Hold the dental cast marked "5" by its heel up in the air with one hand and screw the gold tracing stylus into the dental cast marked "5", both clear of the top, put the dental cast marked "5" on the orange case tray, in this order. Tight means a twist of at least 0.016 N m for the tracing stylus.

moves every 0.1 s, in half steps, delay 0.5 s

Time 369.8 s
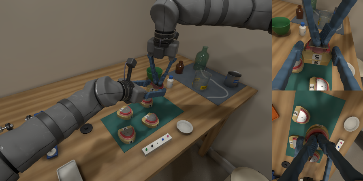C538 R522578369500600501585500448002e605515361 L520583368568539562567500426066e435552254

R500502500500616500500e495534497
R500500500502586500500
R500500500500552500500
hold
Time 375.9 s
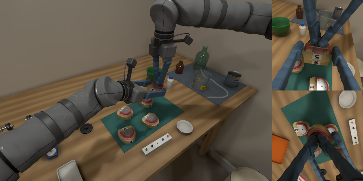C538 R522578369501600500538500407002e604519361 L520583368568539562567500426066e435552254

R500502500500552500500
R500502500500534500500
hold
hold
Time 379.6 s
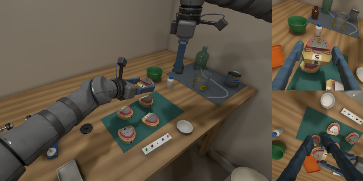C538 R540561366500600501468501405020e619514364 L508587380558539571577500437066e437553257

R565492489 L397536600500464500500
R539494492 L416548579502470500500
L441562555502478502500
L466566531
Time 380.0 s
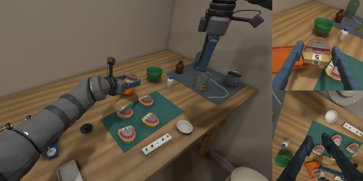C538 R557558363500600501468501405020e638514365 L494592395545539580587500451066e440555263

L482558515
R500502500500500500500 L493540505
R500500500 L494522501500498500500
hold
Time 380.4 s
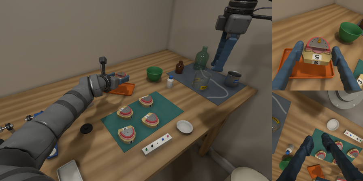C538 R570556361500600501468501405020e650513363 L477599411528539588595500469066e446558272

hold
R500500500 L500500500
hold
L502502500
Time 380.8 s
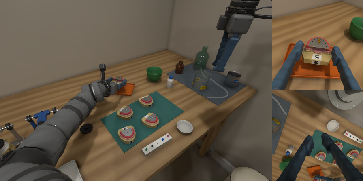C538 R570556361501600500468500405020e650513363 L474607414525538589596501473066e450563275

L502512500
L502524500
L502530500
L500532500
L500530500
L500526500
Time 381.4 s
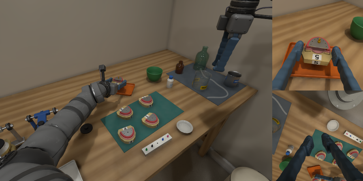C538 R570556361501600500468501405020e650513363 L474608414524538589596501473066e451563275

L500518500
hold
hold
hold
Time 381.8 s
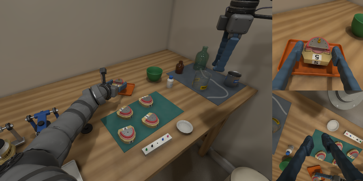C538 R570556361501600500468501405020e650513363 L474612414524539589596501473066e453566275

hold
hold
L500502500500502498500
hold
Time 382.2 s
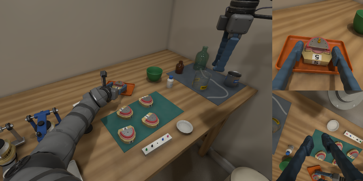C538 R570556361501600500468501405020e650513363 L474616414524538589596501473066e455568276

L500504500
L500506500500500500500
L500506500
L500506500
L500506500
hold
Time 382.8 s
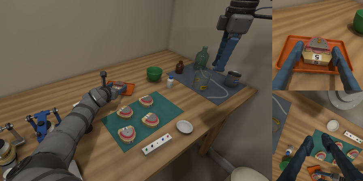C538 R570556361501600500468501405020e650513363 L474616414525539589596500473066e455569276

L500506500
L500508500
L500500500
hold
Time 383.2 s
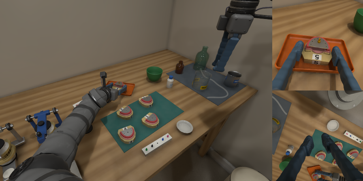C538 R570556361501600500468501405020e650513363 L474617414525539589596500473066e456570276

hold
hold
hold
hold
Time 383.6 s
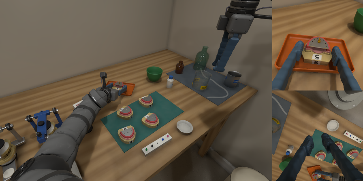C538 R570556361501600500468501405020e650513363 L474617414525538589596500473066e456570276

L500500500500500500510
L500500500500500500506
hold
hold
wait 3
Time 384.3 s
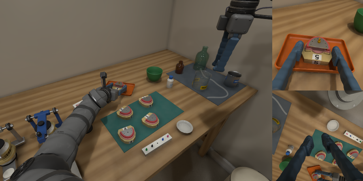C538 R570556361501600500468501405020e650513363 L474617414525538589596500473066e456570276

hold
hold
hold
L498496498
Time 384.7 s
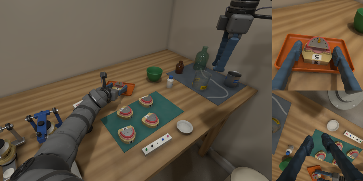C538 R570556361501600500468501405020e650513363 L474617414525538589596500473073e456570276

L497488496
L497480492
L499474490
L496468484
L495456477
L491446467
L490438461
L489432455
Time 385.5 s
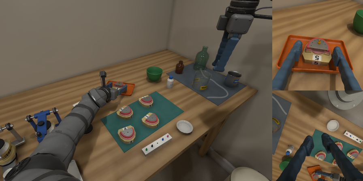C538 R570556361501600500468501405020e650513363 L474616414525538589596500473073e455569275

L489426449
L486422443
L485418439
L486422443
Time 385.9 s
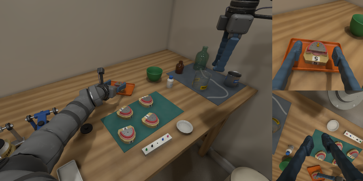C538 R570556361500600500468500405020e650513363 L473608410525538589596500473073e449564272

L489434453
L493454467
L497474480
hold
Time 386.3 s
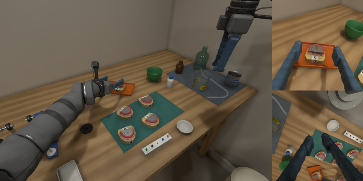C538 R570556361500600500468500405020e650513363 L471598403525538589596500473073e442559264

hold
L500498500
hold
hold
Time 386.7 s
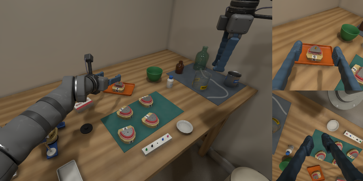C538 R570556361500600500468500405020e650513363 L468587395525538589596500473073e437554256

hold
hold
hold
hold
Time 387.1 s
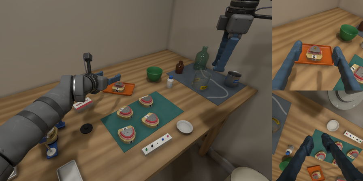C538 R570556361501600500468500405020e650513363 L468586394525538589596500473073e436553254

hold
hold
hold
hold
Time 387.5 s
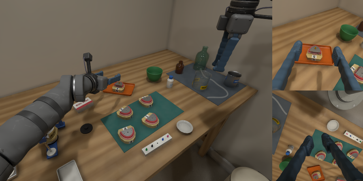C538 R570556361501600500468501405020e650513363 L468586394525538589596500473073e436553254

hold
hold
hold
hold
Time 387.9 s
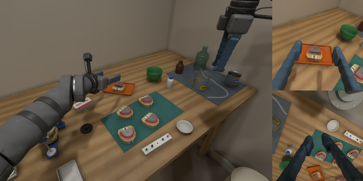C538 R570556361501600500468501405020e650513363 L468586394525538589596500473073e436553254

done
